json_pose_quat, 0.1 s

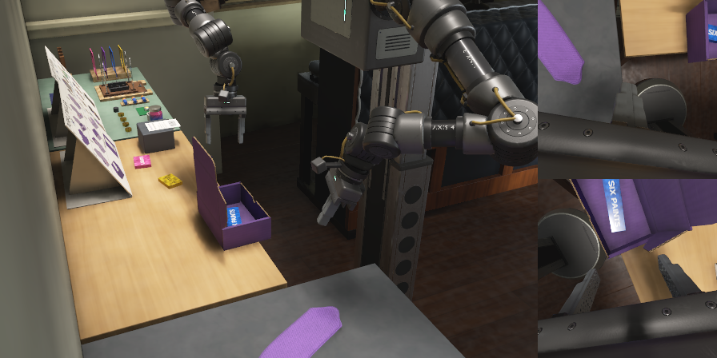R 401 -93 993, 12 18 -98, 98 -14 10, 80. L 313 344 961, 37 -18 -91, -30 -95 6, 0. Base. Camera 832 1291 1650, -33 -81 -48, -92 38 -1
{"right": {"position": [0.401, -0.093, 0.993], "rotation": [0.027, -0.749, -0.654, -0.105], "gripper": 0.080}, "left": {"position": [0.313, 0.344, 0.961], "rotation": [0.061, 0.967, -0.145, 0.200], "gripper": 0.000}, "base": [0.000, 0.000, 0.000]}

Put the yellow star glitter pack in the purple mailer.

{"right": {"position": [0.415, -0.146, 0.987], "rotation": [0.014, -0.724, -0.685, -0.083]}, "left": {"position": [0.313, 0.343, 0.962]}}
